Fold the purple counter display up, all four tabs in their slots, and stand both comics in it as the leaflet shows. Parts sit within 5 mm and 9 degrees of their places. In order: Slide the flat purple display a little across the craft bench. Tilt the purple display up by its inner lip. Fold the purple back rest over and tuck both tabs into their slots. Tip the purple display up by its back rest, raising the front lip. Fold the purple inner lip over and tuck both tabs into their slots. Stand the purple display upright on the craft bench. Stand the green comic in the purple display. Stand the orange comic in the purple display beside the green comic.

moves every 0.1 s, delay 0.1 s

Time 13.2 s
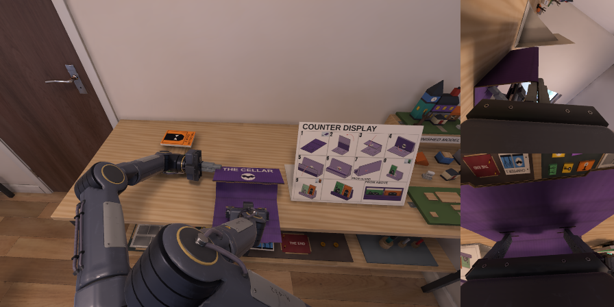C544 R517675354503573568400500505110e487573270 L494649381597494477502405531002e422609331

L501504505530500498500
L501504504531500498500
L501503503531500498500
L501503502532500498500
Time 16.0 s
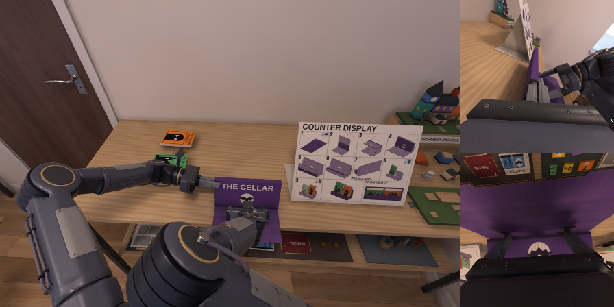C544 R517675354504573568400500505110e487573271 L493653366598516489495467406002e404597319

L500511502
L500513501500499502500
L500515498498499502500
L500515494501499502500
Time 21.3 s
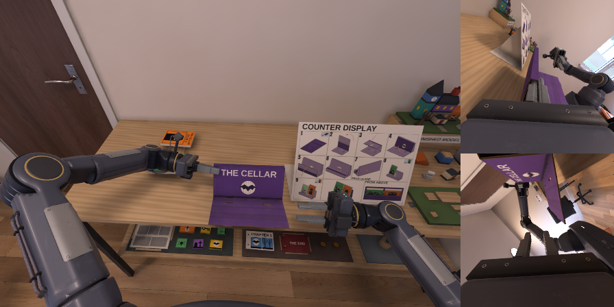C545 R548632326400500505497587450026e634645251 L493635367598514486496445416002e406585315

L500485503489500501500
L500491502494500500500
hold
hold
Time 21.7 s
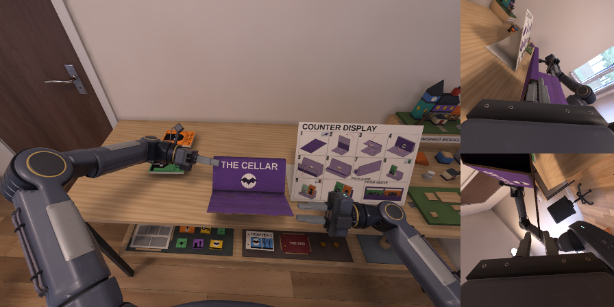C545 R548632326400500505497587450026e634645251 L493628368598512484497432427002e408582315

hold
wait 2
R498499499 L498500499
hold
L499500499
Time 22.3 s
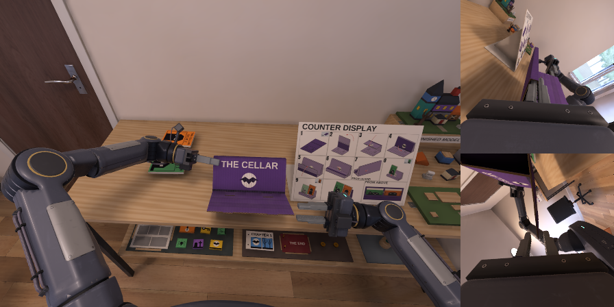C545 R548632326400500505497587450026e634645251 L493628368598512484496431427002e408583315

hold
hold
R489500499501499499500
R479501499501498498500
R475500499
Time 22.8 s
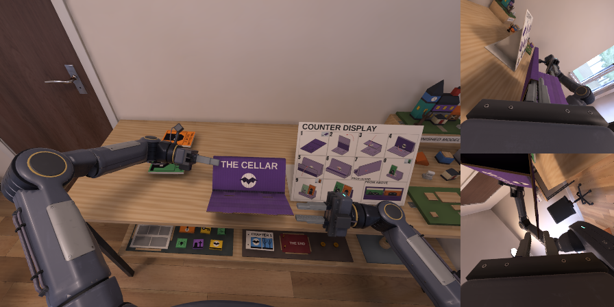C545 R547632326400500505498587450026e634645252 L493628369598512484496431427002e408583315

R478500500500500499475
R486500499
R494500499
hold
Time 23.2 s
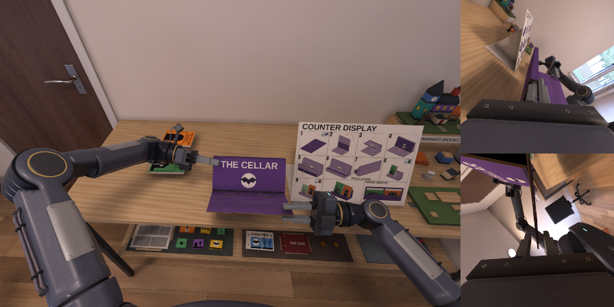C545 R538632326400502504500587451026e634645257 L493628368598512484496431427002e408583315

hold
hold
L499499499499500500500
hold
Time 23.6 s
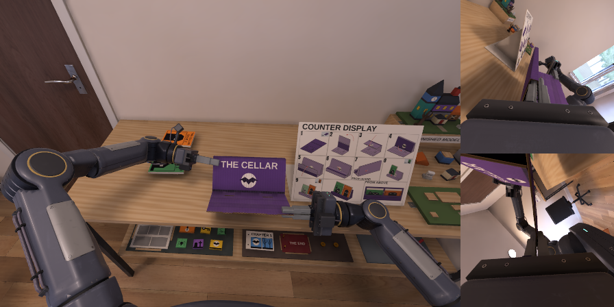C545 R538632326400502504500587451002e634645256 L493628368598512484496432427002e408583315

hold
R500498500491499500500 L500499499500500500500
R500496501482499500500
R499495502476500500500
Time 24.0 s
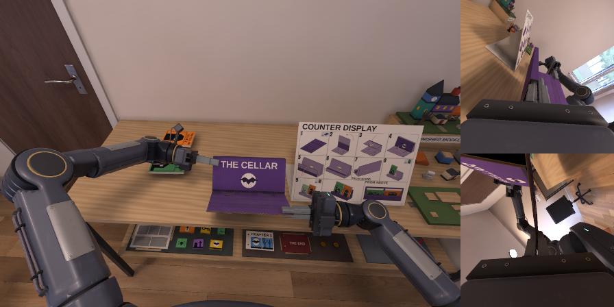C545 R538632326400501504499585447002e634644257 L493628368598512484497431428002e408583315

R499495503473500500500
R499496503471500500500
R500496503469500500500
R500497503467500500500
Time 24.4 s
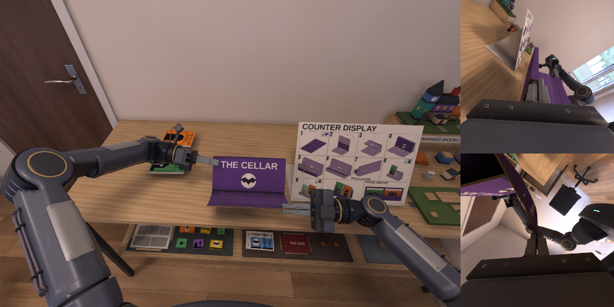C545 R538630328400501504497559420002e636636259 L493628368598512484497431428002e408583315

R500498503466500500500
R499499502464500500500
R499500502462499499500
R500501502461499499500
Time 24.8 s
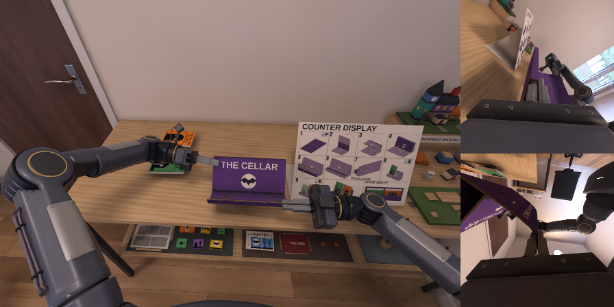C545 R538629330400500504496516401002e637625261 L493628368598512483497431428002e409582315

R500501502461499499500
R500501502460499500500
R500502502460499500500
R499502503460499500500
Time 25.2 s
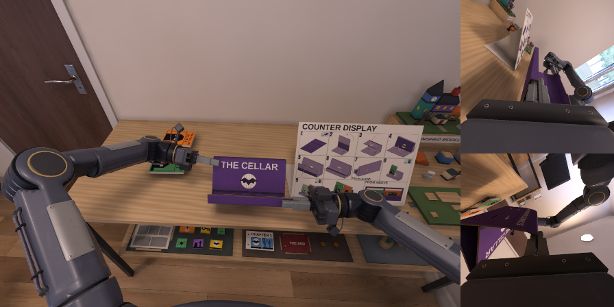C545 R538629332400501504496461408002e637614264 L493628368598512483496431428002e409582315

R499501503460500500500
R500500504460500500500
R500501505461500500500
R500502505461500501500
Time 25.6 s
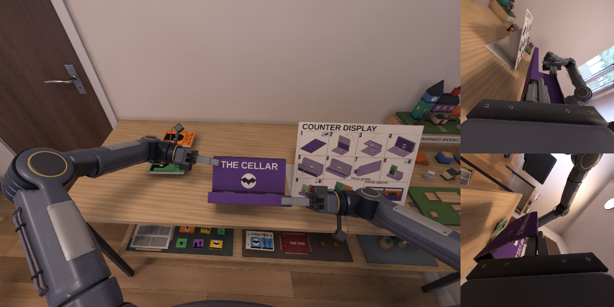C545 R538629334400501504497417444002e635603268 L493628368598512484496431428002e408583315

R500502505461500501500
R500502505460500501500
R499503505460500500500
R499504505459500500500
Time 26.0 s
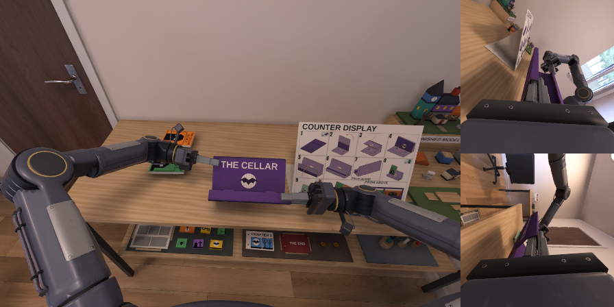C545 R538630336400501503499400496002e631594273 L493628368598512484497431428002e408582315

R500504505460501500500
R500504504460501500500
R500504504460501500500
R499503504460501500500e491489510
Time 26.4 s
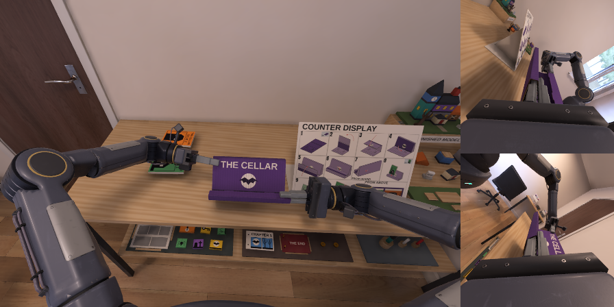C545 R538632339400501503501414552002e627588279 L493628368598512484497431428002e408583315

R499502504461501499500
R500502504462501499500
R500503505463501499500
R500503504465500499500
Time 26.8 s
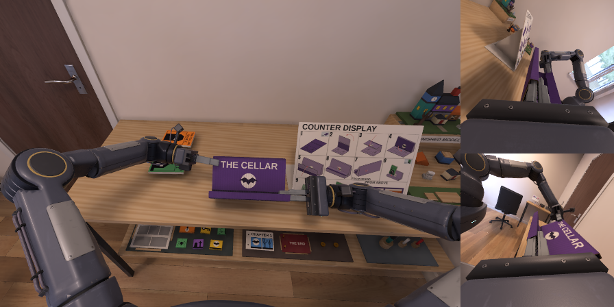C545 R538633341400500503503455589002e623584283 L493628368598511484496431428002e408583315

R499503504468500499500
R499504504471500499500
R499504504474500499500
R499504503479500499500
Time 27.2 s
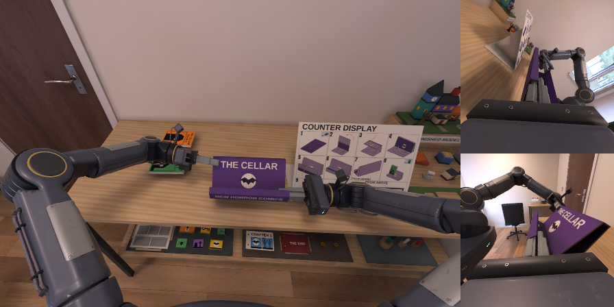C545 R538634343400501504504499600002e620582287 L493628368598511484496431428002e408583315

R499503502484499499500
R499502501491499499500
hold
hold
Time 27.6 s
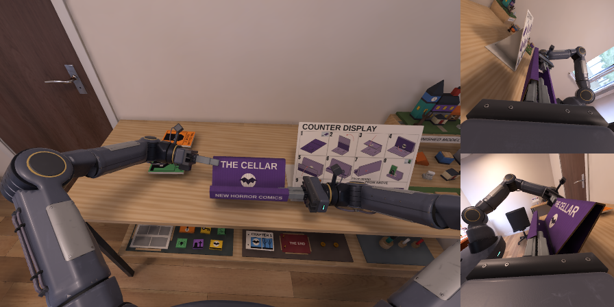C545 R538635345400500504504522598002e618581289 L493628368598512484497431428002e408582315

R499502500493499498500
R499504502486499499500
R499506503483499499500
R499506502483500499500
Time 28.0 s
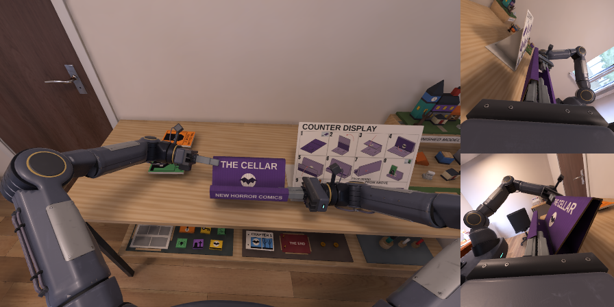C545 R538636345400500503503531595002e618582290 L493628368598512484497431428002e408582315

R499505501485500498500
R499504500486499498500
R499504501489499498500
R499505502491500498500
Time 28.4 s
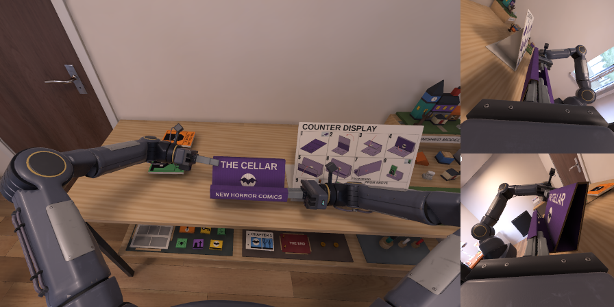C545 R539638346400500503503550586002e616582293 L493628368598513484497431427002e408582315

R499505503492500498500
R499505503492500498500
R499504501491499498500e499502503
R499502499490500498500e499500501
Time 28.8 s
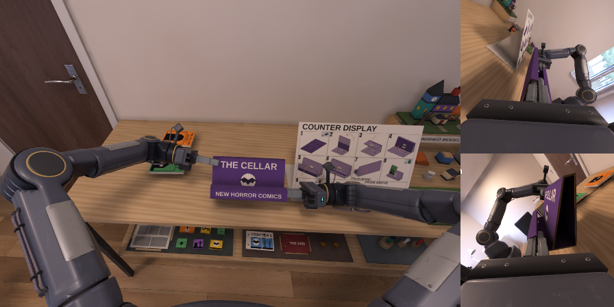C545 R538640347400500503502560580002e615583295 L493629368598513485498432427002e408582315

R500500498495500498500
R499499498502500498500
R499499498
L500499499
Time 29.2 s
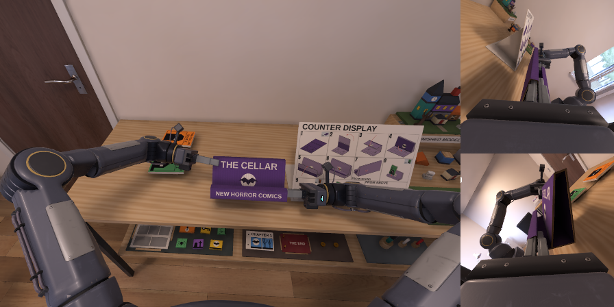C545 R539640347400500503503565576002e616583294 L493628368598513484497431427002e408582315

hold
hold
R499499498502499498500
R499498498506499498500
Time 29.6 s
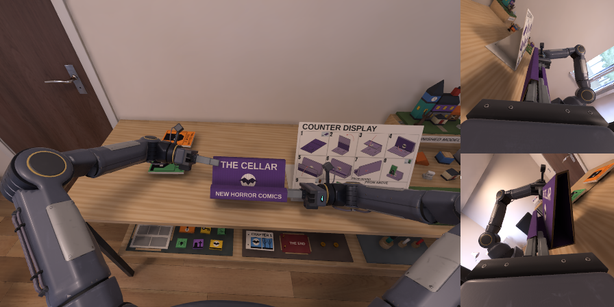C545 R539640347400500503503564577002e616583294 L493628368598513484497431428002e408582315

R499497496511499498500
R499496495514499498500
R499495495517499498500
R499494495518499498500
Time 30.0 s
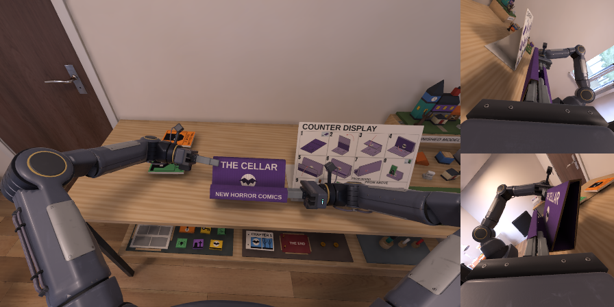C545 R538638346400501504504550586002e617582292 L493628368598512483496431428002e409582315

R499494494517499498500
R500494494516499498500
R500496496512498499500
R500497497508498499500
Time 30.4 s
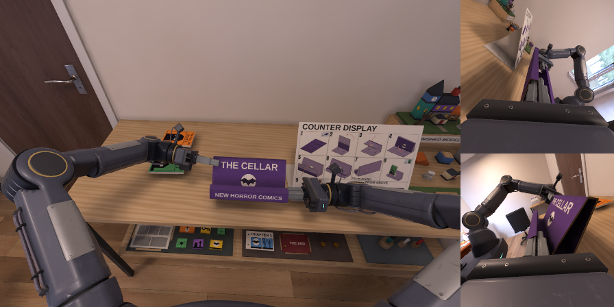C545 R538636345400502505505527596002e618581289 L493628368598512483496431428002e409583315

hold
hold
hold
R499501499493499500500
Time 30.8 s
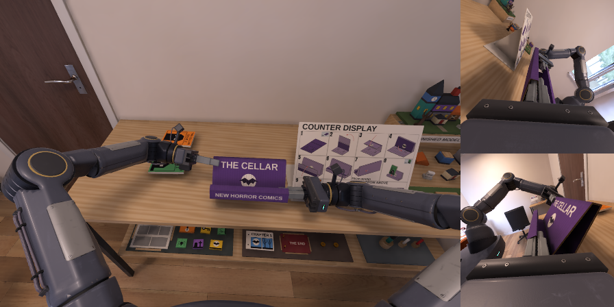C545 R538635345400502504505522597002e618581289 L493628368598512483496431428002e409583315

R499502499486499501500
R500503500483499501500
R500504500483499501500
R500504500485499500500
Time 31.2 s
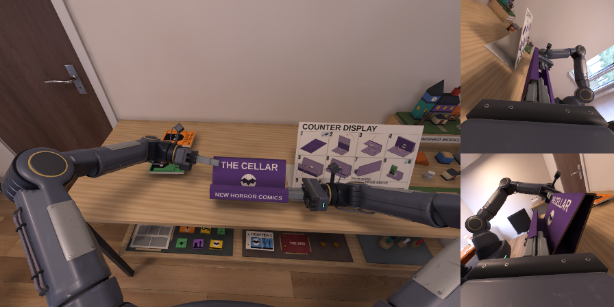C545 R538636345400501504504539592002e617581290 L493628368598512483496431428002e409583315

R500503499486499500500
R500503500489499500500
R500504501491499500500
R500504502492499500500
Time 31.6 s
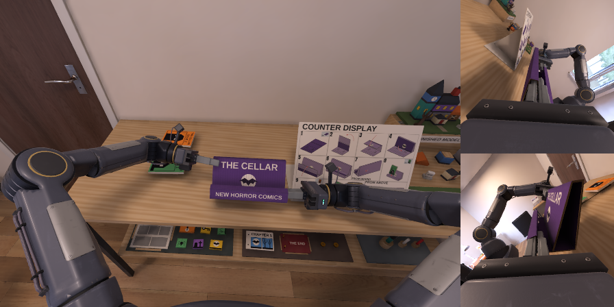C545 R538638346400501504504554584002e616581292 L493628368598512483496431428002e409582315

R500504502492499499500
R500503501491499499500
R500501498490500499500
R500499497495500499500
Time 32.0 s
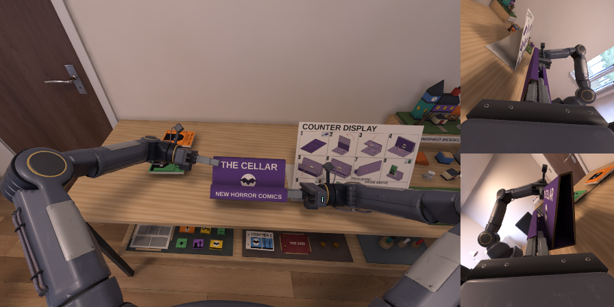C545 R539639347400500503503564577002e615582294 L493629368598513484497431428002e409582315

R500498497501500499500
hold
R500499498501499499500
hold
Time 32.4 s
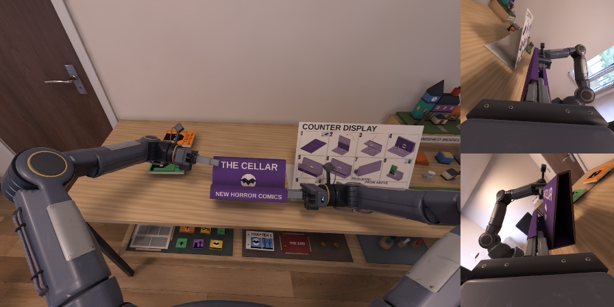C545 R539639346400501504504564577002e615581293 L493628368598512483496431428002e409582315

hold
R499499498502499499500
R499499498505499499500
R500497497510499499500
R500496496514499499500
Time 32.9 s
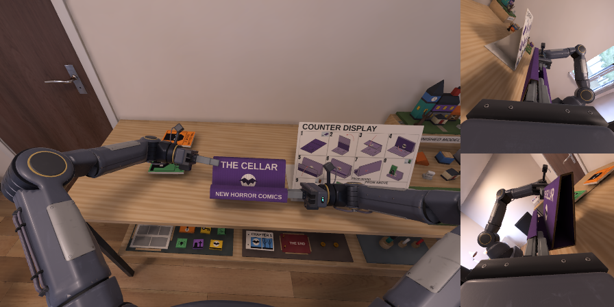C545 R538639346400501504504561579002e615581293 L493628368598512483496431428002e409583315

R500495496517499498500
R500495496518499498500
R500495496518498499500
R499495496516498499500e505502495
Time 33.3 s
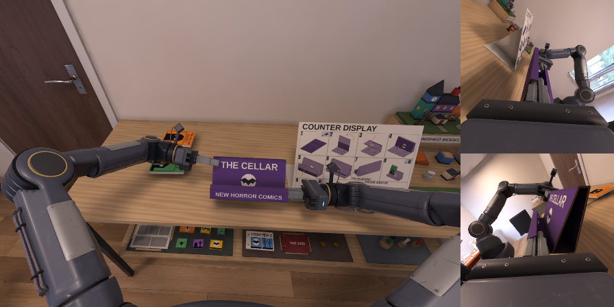C545 R538637345400502504505541591002e617580291 L493628368598512483496431428002e409583315

R499496496512499499500
R500497497508499499500
hold
R500499498
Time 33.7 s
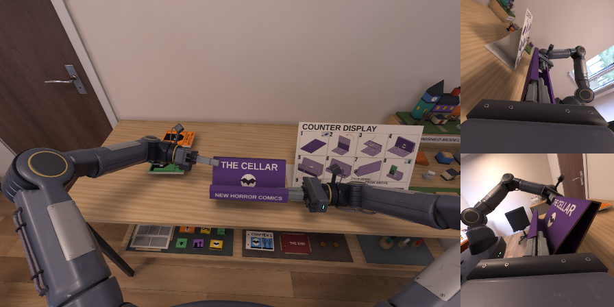C545 R538636345400502505505523597002e618581289 L493628368598512483496431428002e409583315

hold
hold
R500501499493499501500
R500503501486499501500
R500504502483499501500
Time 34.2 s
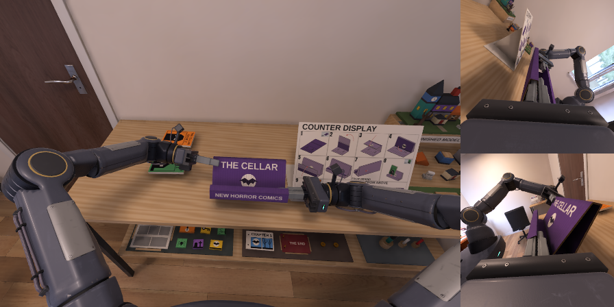C545 R538636345400502504505525597002e618581289 L493628368598512483496431428002e409583315

R500504501483499500500
R499504500484499500500
R500504499486499500500
R500504500490499500500
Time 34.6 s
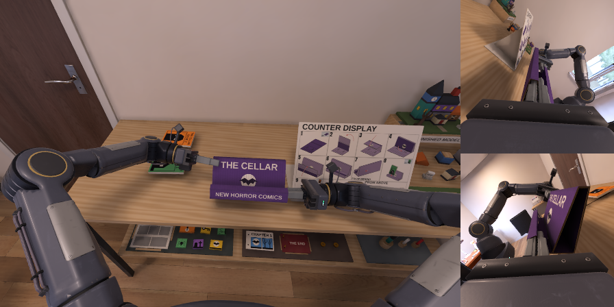C545 R538638346400501504504547588002e617581292 L493629368598512484496431428002e409583315

R500504501492499500500
R500504503492499500500
R500503503492500499500
R500502500491500499500
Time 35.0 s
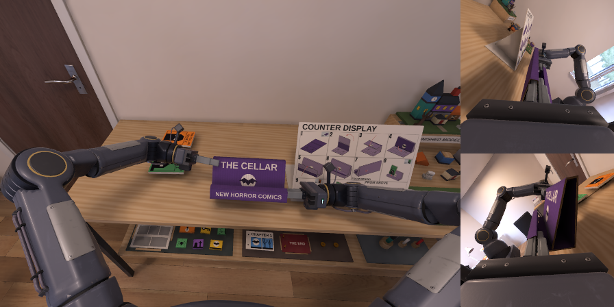C545 R538639347400500503503558581002e616583294 L493629368598513484497431428002e409582315

R500500497490500499500
R500499496495500499500
R500497497501500499500
hold
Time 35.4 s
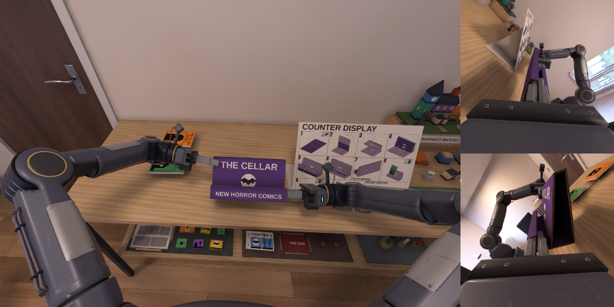C545 R539640347400501504503567575002e615582294 L493629368598512484497431428002e409582315

hold
hold
R499498498510499499500
R500497498521499498500
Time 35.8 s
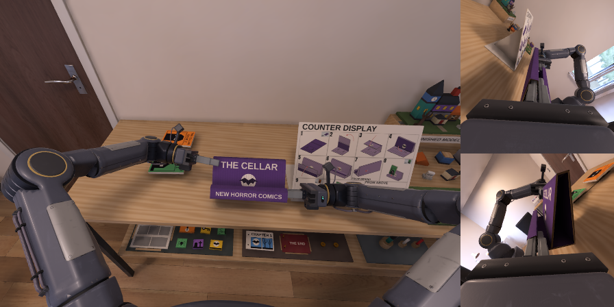C545 R539639347400501504503565576002e615581293 L493628368598512484496431428002e409583315

R500496498526500498500
R500496499527500498500
R500496500530500498500
R500496500534500497500e508507493
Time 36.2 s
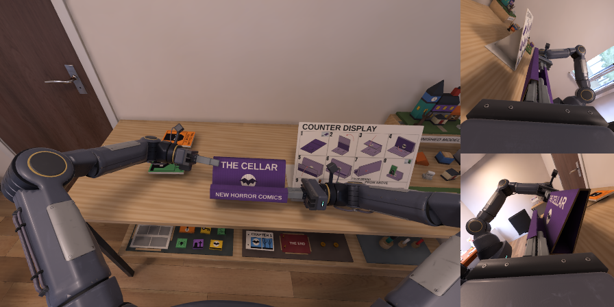C545 R538638346400501504504536593002e617582291 L493629368598512484497431428002e409582315

R500496500536500497500
R500495500538500497500
R500494500538501497500
R500494500539501497500
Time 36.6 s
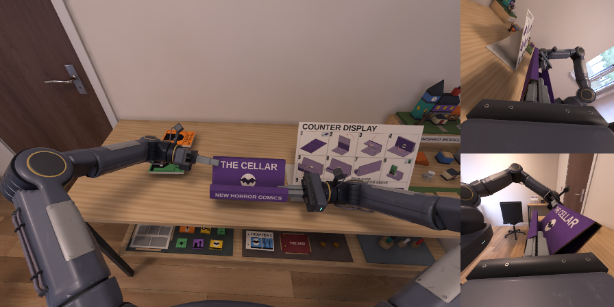C545 R538636347400501504504485599002e621585288 L493628369598513484497432427002e408582315

R500493500541501497500
R500493499542501497500
R500492498543502497500e511512488
R499491498543502497500e512514487
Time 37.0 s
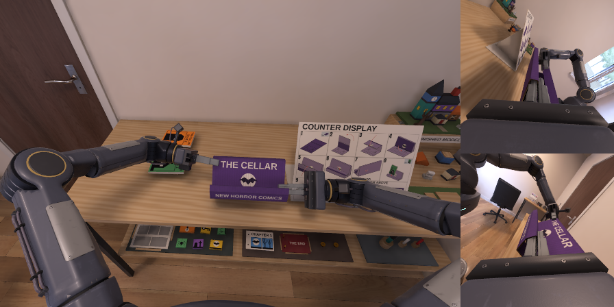C545 R539633347400501505503433574002e624588285 L493628369598512485497431427002e408582315

R500491497543501497500e510514489
R499492495540500498510
R499494495526500499507
hold
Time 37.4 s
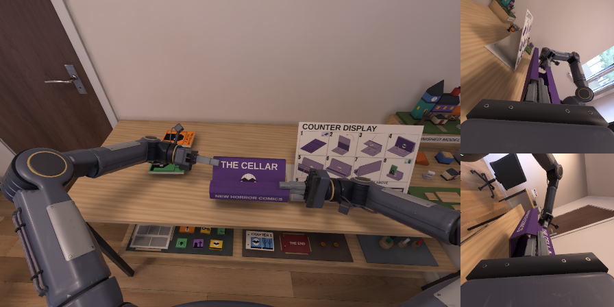C545 R539630346400501508501402521002e629593279 L493628368598512484496431428002e408583315

R500499499
R500500500500500500500
hold
hold
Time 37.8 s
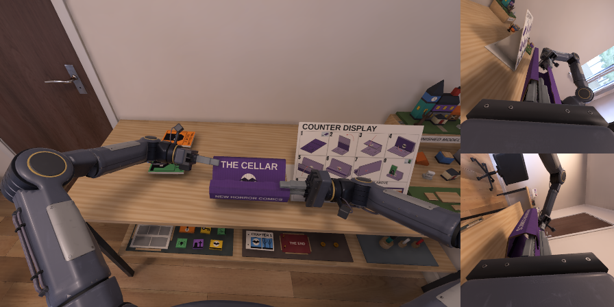C545 R539629345400500508501401513008e629594278 L493628368598512484497431428002e408583315

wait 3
R498499496501498500500
R497499495501497501492
R498500496
hold
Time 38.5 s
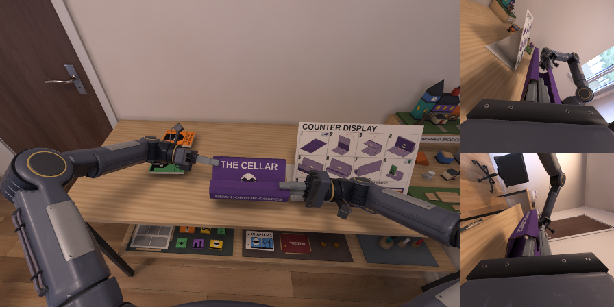C545 R538629344400499505501401512008e629594279 L493628368598512484497431428002e408582315

hold
hold
hold
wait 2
R500501499486500500500
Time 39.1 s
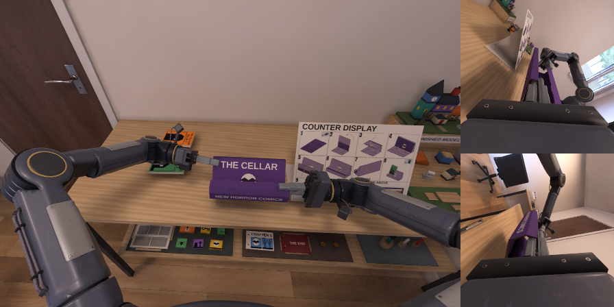C545 R538629344400499505501401512002e629595279 L493628368598512484497431428002e408582315

R500504500471499501500
R499505500464499502500
R499505499463499502500
R499505498463499502500
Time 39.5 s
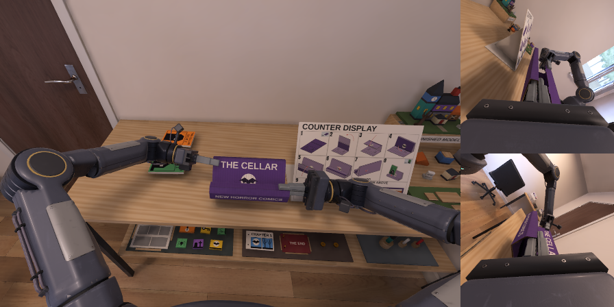C545 R538631345400499505503410543002e627591281 L493628368598512484497431428002e408582315

R499505497464499502500
R500505496466499501500
R500504496468499501500
R499504495468499502500
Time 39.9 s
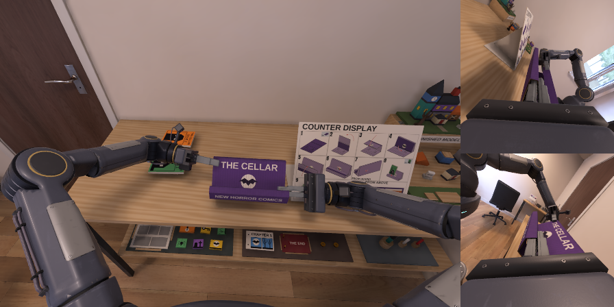C545 R538633344400499506505444582002e624586284 L493628368598512483496431428002e409582315

R499504495468498502500
R500503495470498502500
R500502496474498502500e496498505
R500502498478498501500
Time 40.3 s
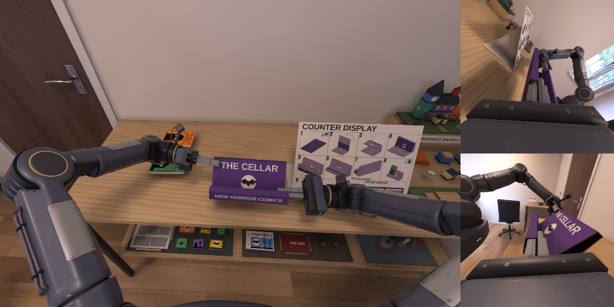C545 R538635344400499507507485599002e621583286 L493628368598513482496431428002e409582315

R500502499482498501500
R500502501484498501500
R500502501486498501500
R500501500491498501500
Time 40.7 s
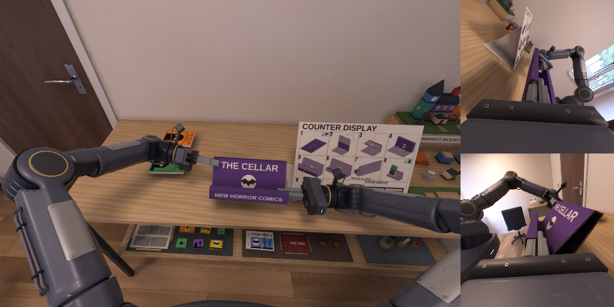C545 R538636344400499506506513599002e619582288 L493628368598512482496430428002e409583315

hold
hold
R500499495497499501500
R499498493494499501500
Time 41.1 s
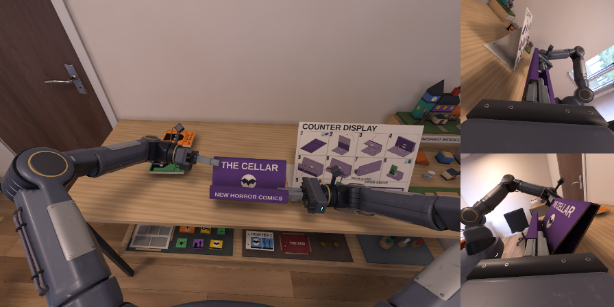C545 R538636345400499506506521598002e619582289 L493628368598512483496430428002e409583315

R499498493492498501500
R500498494492498501500
R500499495
hold
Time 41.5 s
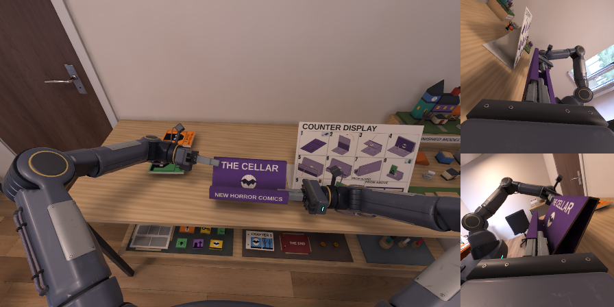C545 R538636344400500507506531595002e618581288 L493628368598512482495430429002e409583315

hold
hold
R500499496497498501500
R499499495494498502500
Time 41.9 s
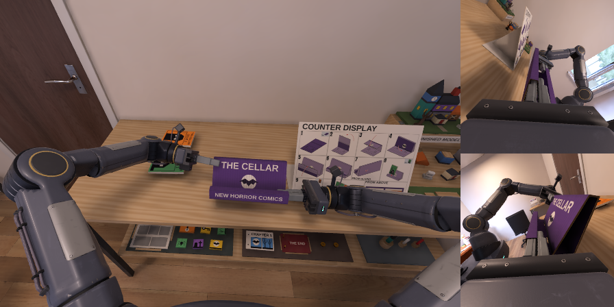C545 R538636343400500507506532594002e618580288 L493628368598512482495430429002e409583315

R499500495492498502500
R500501497492498502500
R500502499492497502500
R500503500491497502500
